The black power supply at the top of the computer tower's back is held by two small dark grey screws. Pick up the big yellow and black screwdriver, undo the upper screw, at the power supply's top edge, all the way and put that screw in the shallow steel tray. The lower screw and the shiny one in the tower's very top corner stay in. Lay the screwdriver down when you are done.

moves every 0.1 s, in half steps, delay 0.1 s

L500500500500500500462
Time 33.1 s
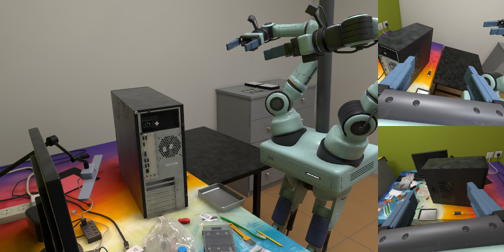C517 R552515596426526438436498577094e642508575 L566515491437525574576499565094e671507478

L490514511492506503500
L475534528478516509500
L458558548463528515500
L444572561452538518500
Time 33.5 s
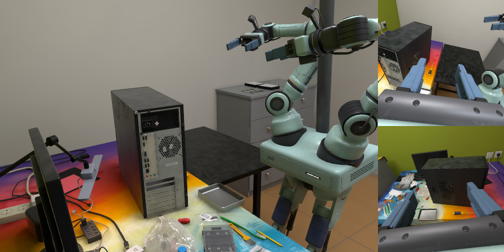C517 R552515596426526438436498577094e642508575 L564518493440529575579505561056e669506478

L439580568448542523500
L438582569447544525500
L441584567448544527500
L442582565448546527500
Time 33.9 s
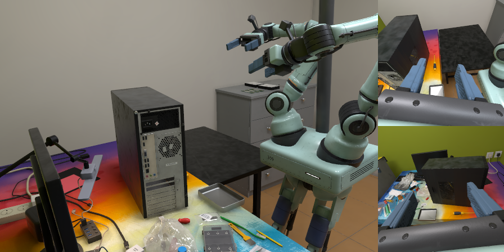C517 R552515596426526438436498577094e642508575 L555529502452541577587528540056e655502479

L444582561449546530500
L443584559451548531500
L444586557452550532500
L445586555455550531500
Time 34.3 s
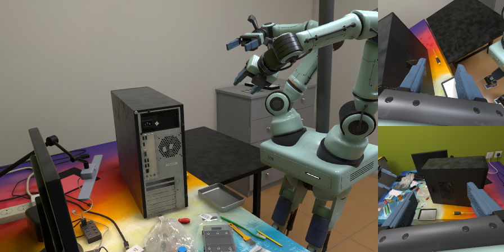C517 R552515596426526438436498577094e642508575 L545545514465558574586551500056e640499484

L446588553455552531500
L446590553457552532500
L447590552459554533500
L447592552461554532500
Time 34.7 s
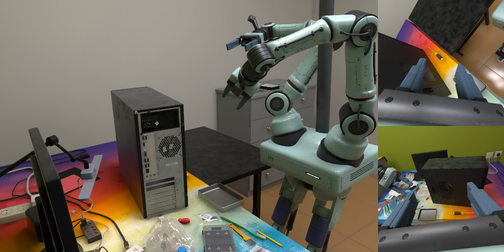C517 R552515596426526438436498577094e642508575 L537558522473569567572561467056e625499491

L448592550463556533500e415520544
L446594549466556532500
L446594549468558533500
L448594550469558534500
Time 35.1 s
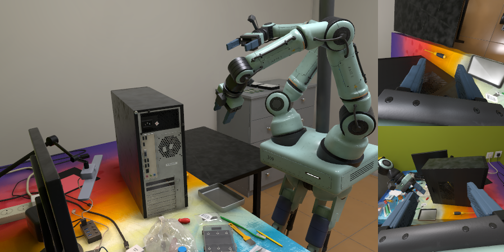C517 R552515596426526438436498577094e642508575 L529573531480578559545561435056e611502498

L448594550469558534500
L448594550471560535500
L445594551473560536500
L445594551475560537500
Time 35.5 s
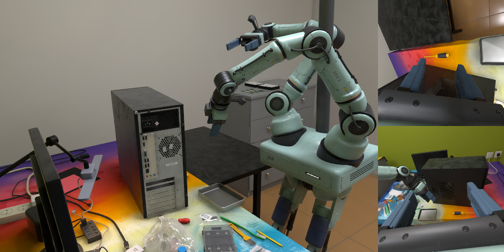C517 R552515596426526438436498577094e642508575 L519590540483584551502552415056e598509504

L445594551476560537500
L443592550476560537500
L442592547478560538500
L439592545478560538500
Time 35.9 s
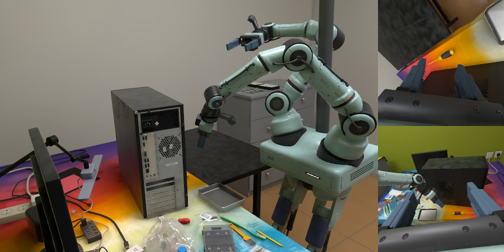C517 R552515596426526438436498577094e642508575 L511604548482587546467539414056e587518509

L438592543480558539500
L435592539480558539500
L436586533481554537500
L442578526484548537500
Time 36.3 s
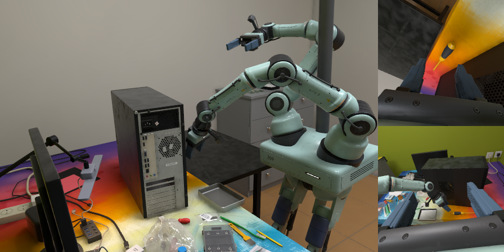C517 R552515596426526438436498577094e642508575 L500621556477588543430516430056e577531513

L455556518488534528500
L475532510
hold
hold
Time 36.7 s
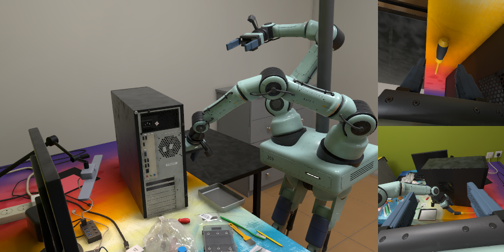C517 R552515596426526438436498577094e642508575 L493630559472587542417500445056e571542514

L500500500500500500500
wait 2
L489526517
L476552535
L465570552
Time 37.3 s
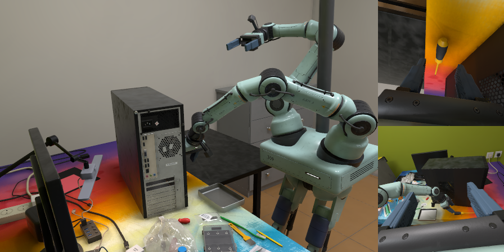C517 R552515596426526438436498577094e642508575 L492631560472586542417500445056e570542515

L461566554
L473544540
L486524522
hold
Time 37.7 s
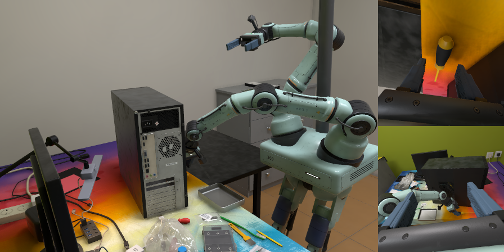C517 R551515596426526438436498577094e642508575 L487642568473587542417500445056e566556522

hold
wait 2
L500504500
L498508499
L498514499
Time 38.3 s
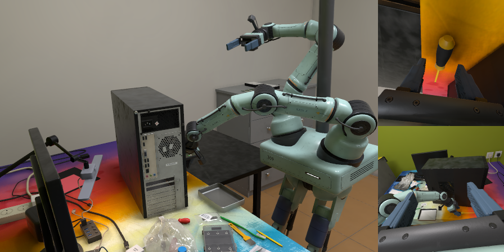C517 R552515596426526438436498577094e642508575 L487643569472587542417500445056e566558523

L498514499
L500516500
L500516500
L500516500
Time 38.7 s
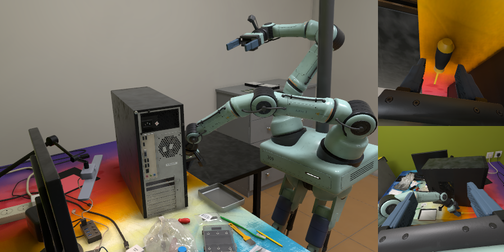C517 R552515596426526438436498577094e642508575 L486645569472587542417500445056e566559523

L500516500
L500514500
L500516500
L500516500
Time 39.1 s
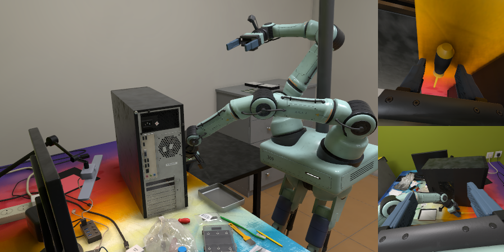C517 R552515596426526438436498577094e642508575 L486647569472587542417500445056e565561523

L500516500
L500514500
L500514500e500510509
L500500500e500500500
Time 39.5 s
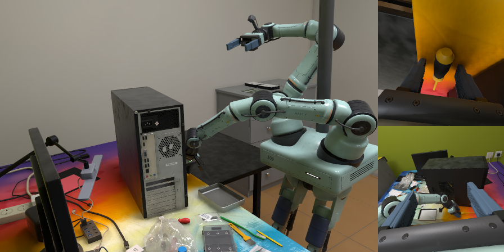C517 R552515596426526438436498577094e642508575 L486649569472586542417500445055e565563523

hold
hold
hold
hold
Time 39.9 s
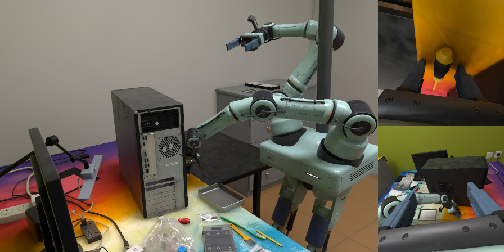C517 R551515596426526438436498577094e642508575 L486649569472587542417500445056e565563523

hold
L501502498500500500460
L503502499500500500460
L503502499500500500460
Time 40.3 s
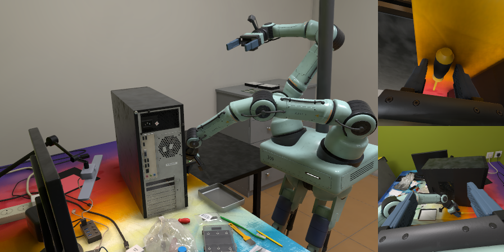C517 R552515596426526438436498577094e642508575 L486649569472587542417500445033e565563523

L502502501498500499474
hold
hold
L502502501500500500500
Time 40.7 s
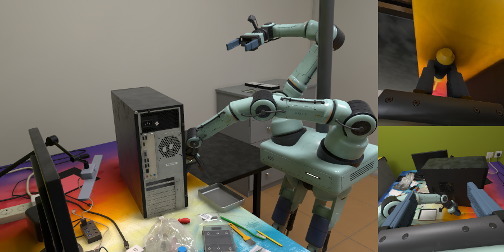C517 R552515596426526438436498577094e642508575 L486649569472587541417500444026e565563523

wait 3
L506462496499502502500
L513422488496504507500
L526380466492510516500
L543370441487516525500
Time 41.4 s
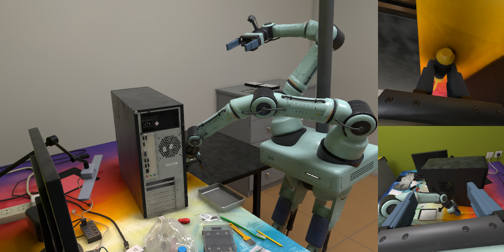C517 R551515596426526438436498577094e642508575 L487645568472587541416499445026e566558522

L555384409482518531500
L560404382481520533500
L559428362478518534500
L555448348477518531500
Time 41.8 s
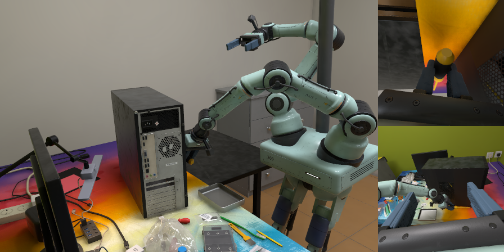C517 R552515596426526438436498577094e642508575 L495625556461584537414481454026e575533511

L551462342476516530500
L548472338476516530500
L547476338475514532500
L545478337473512531500
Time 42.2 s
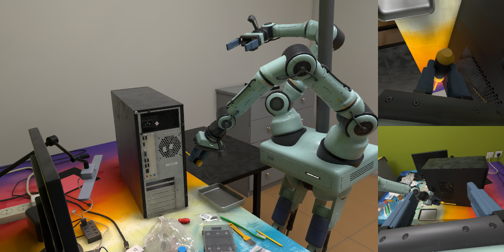C517 R552515596426526438436498577094e642508575 L503618530449580531415460466026e586522493

L545476337473510531500
L543474336471510530500
L541468335470508532500
L536460337468508536500
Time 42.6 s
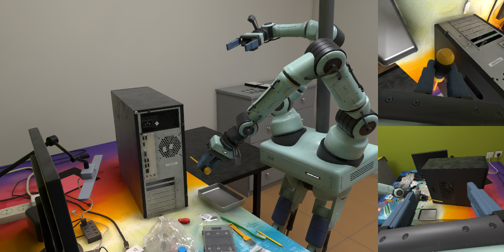C517 R552515596426526438436498577094e642508575 L509614506438575524421443477026e599518475

L528446339467506539500
L519432344466506541500e600514423
L501412352467504546500
L479394364469504552500
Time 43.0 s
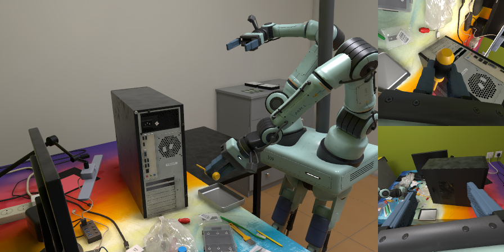C517 R552515596426526438436498577094e642508575 L514606476423562514437423495026e615519461

L452374386476502560500
L433364407485502564500
L414362431498504566500
L407368448505504565500e487598437
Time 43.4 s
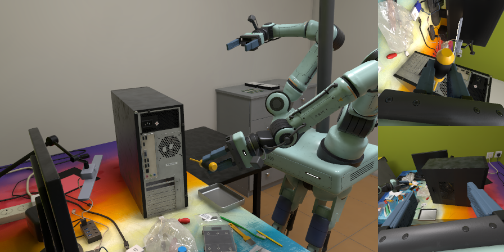C517 R552515596426526438436498577094e642508575 L508587457407537508464407508026e626525451

L409388463511504562500e469604446
L423414474514502552500e460596459
L449448485511502535500e466566478
L473474495e480534490
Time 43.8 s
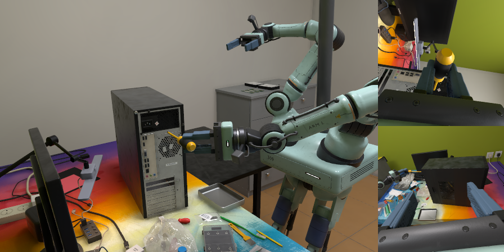C517 R552515596426526438436498577094e642508575 L493567449401502511498400504026e622541442

hold
hold
hold
hold
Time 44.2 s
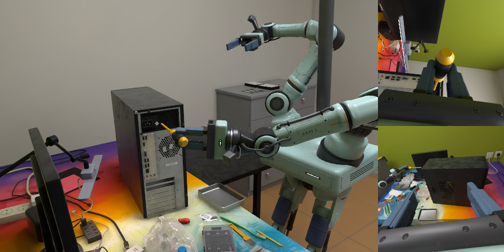C517 R552515596426526438436498577094e642508575 L490564449401494511506400501026e620545440

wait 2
L497496501
L494492504
L491488504
L491488504499500502500
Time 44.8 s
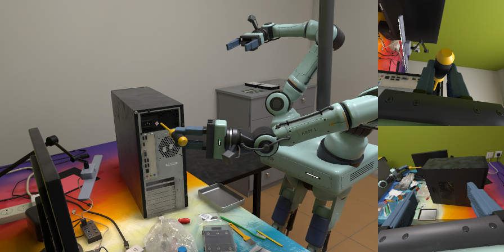C517 R552515596426526438436498577094e642508575 L490564449401494512506400501026e619545441

L492488503
L492488503497500501500
L491488504
L490488506
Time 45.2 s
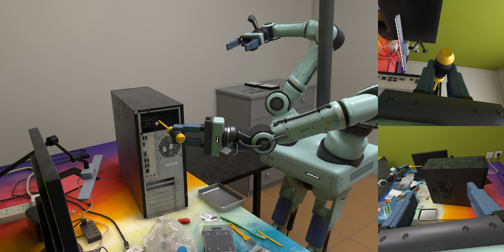C517 R552515596426526438436498577094e642508575 L488562449401494512506400501026e618544441

L491488504
L491488504
L492488503
L493488505499498502500
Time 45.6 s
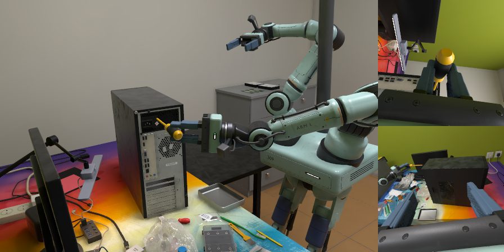C517 R552515596426526438436498577094e642508575 L486560450401494512506400502026e617543442

L491488504
L491488504
L491490504498500499500
L490490506
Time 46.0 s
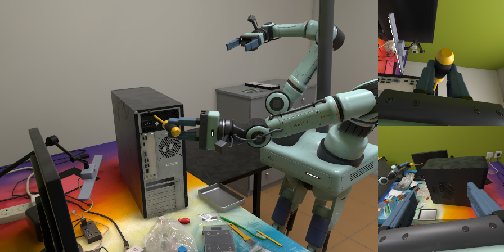C517 R552515596426526438436498577094e642508575 L485558451401494511507400502026e616542443

L491492509
L491492509
L491496509
L491496509
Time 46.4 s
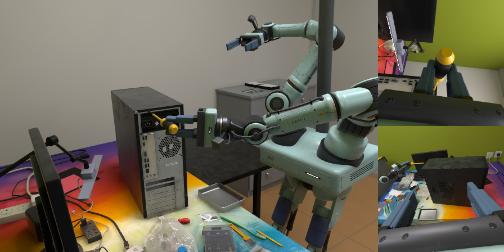C517 R552515596426526438436498577094e642508575 L484556452401494511506400503026e615541444

L491498509
L494498508
L495498506
L495498506
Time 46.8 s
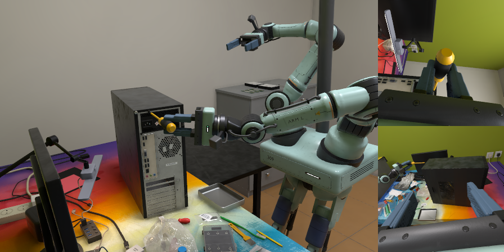C517 R552515596426526438436498577094e642508575 L482556454401494511506400503026e613541445

L495498506
L495498506
L495498506
L495498504
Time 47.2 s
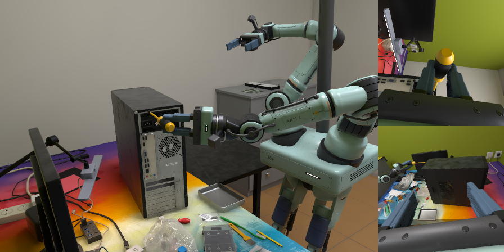C517 R552515596426526438436498577094e642508575 L481556455401494511506400503026e612541446

L495498504
L495500504
L495500506
L500500500
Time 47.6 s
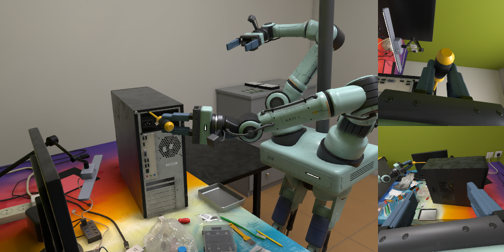C517 R552515596426526438436498577094e642508575 L481556455401494511506400503026e612540446

hold
hold
hold
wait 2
L499500502
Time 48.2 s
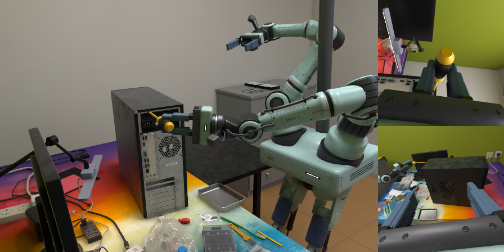C517 R552515596426526438436498577094e642508575 L481556455401494511506400503026e612540446

L500500504
L498500508499500502500
L498498513
L496498516500500500500
L496498516504502488500
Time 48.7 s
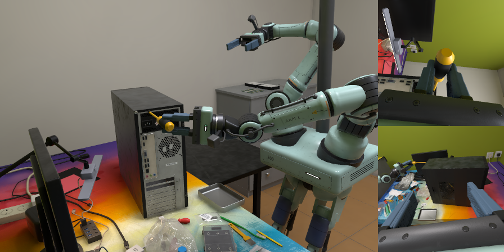C517 R552515596426526438436498577094e642508575 L481556455401494511507400503026e612540446

L495498515509502478500
L493498514514504469500
L495500515516502463500
L495500515518502460500
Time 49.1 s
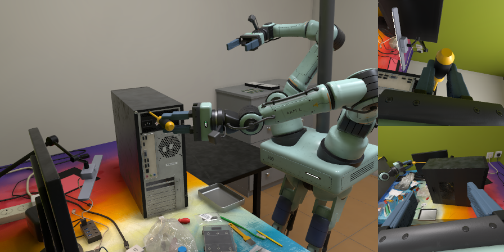C517 R552515596426526438436498577094e642508575 L481556455401505510495400498026e612537448

L495500515518502460500
L493500514519502463500
L493500514517502466500
L493500514514502476500
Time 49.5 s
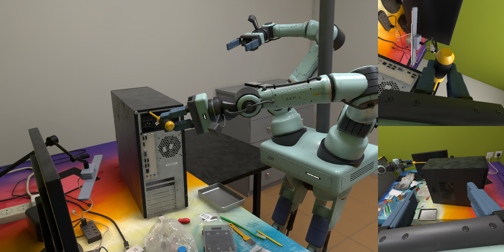C517 R552515596426526438436498577094e642508575 L481556455404526511473404489026e612535449

hold
hold
hold
hold
L495496515505502491500
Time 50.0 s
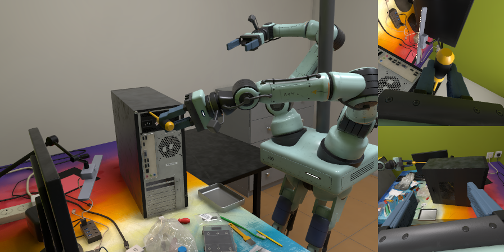C517 R552515596426526438436498577094e642508575 L481556455407533513465408485026e611536449

L495496515510502480500
L495496515515502467500
L495496515519502463500
L495498515520502461500
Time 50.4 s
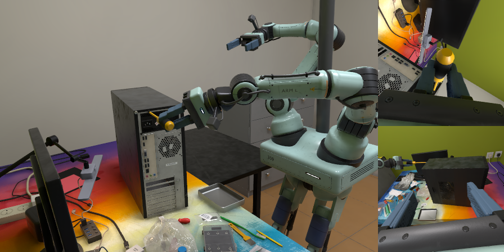C517 R552515596426526438436498577094e642508575 L481556455410541514457412482026e609535451

L495500515522500462500
L495500513521500463500
L495498513519500467500
L495498513514500478500
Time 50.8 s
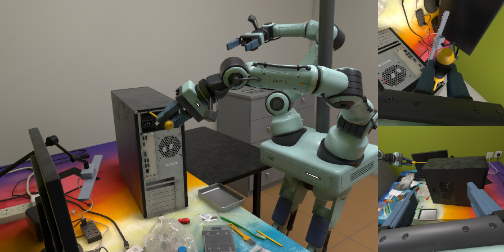C517 R552515596426526438436498577094e642508575 L481556455422559519438426474026e600536456

hold
hold
hold
hold
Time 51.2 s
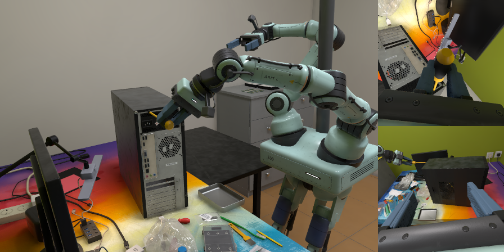C517 R552515596426526438436498577094e642508575 L481556455428566521431434471026e593538461

L496502503
L501504494503502504500
L502504492495500518500
L503500495487500534500
L506498496476500551500
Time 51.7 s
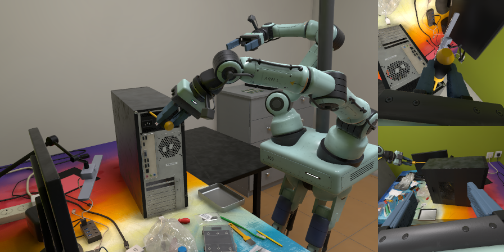C517 R552515596426526438436498577094e642508575 L481556455428565522431434471026e595538459

L504496500473500562500
L502498501469500570500
L499496502467500573500
L499496502466502577500
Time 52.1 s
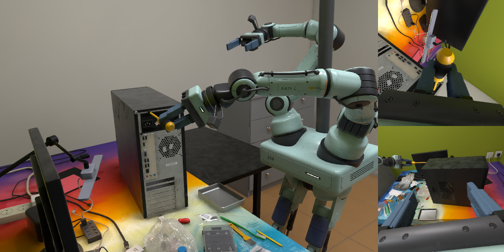C517 R552515596426526438436498577094e642508575 L482556454412545515453414480026e609536450

L500496500464502580500
L500496500465502583500
L500496500465500583500
L500496500465500583500
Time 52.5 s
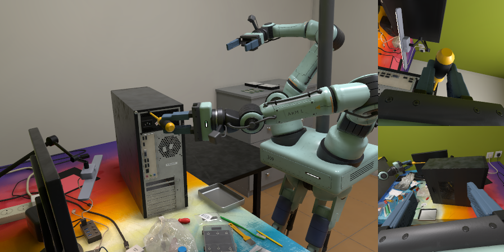C517 R552515596426526438436498577094e642508575 L481556455401500511500400501026e613541445

L502498501465498581500
L502498501466500579500
L503498504466500575500
L501496503468500571500
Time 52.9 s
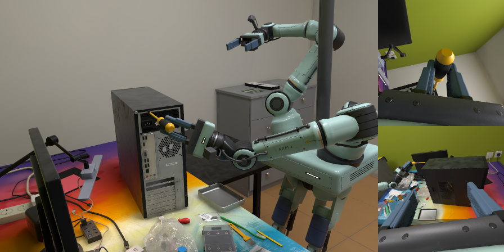C517 R552515596426526438436498577094e642508575 L481556454411458515545412519026e606559442

L500496504471500566500
L500496509477500549500
L499498515
L499498515499500502500
